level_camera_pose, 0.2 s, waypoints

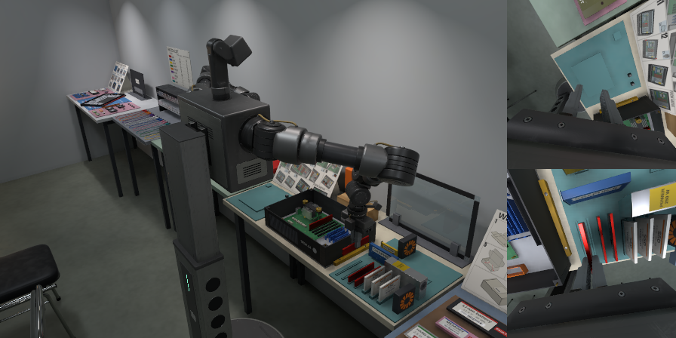R 312 917 1290, 0 100 1, 56 0 -83, 5. L -64 822 1915, 0 100 0, 100 0 -8, 33. Base. Camera 1054, -3 42 91, 100 7 0
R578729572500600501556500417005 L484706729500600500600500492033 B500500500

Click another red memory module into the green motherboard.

R578726573500600500557500417000
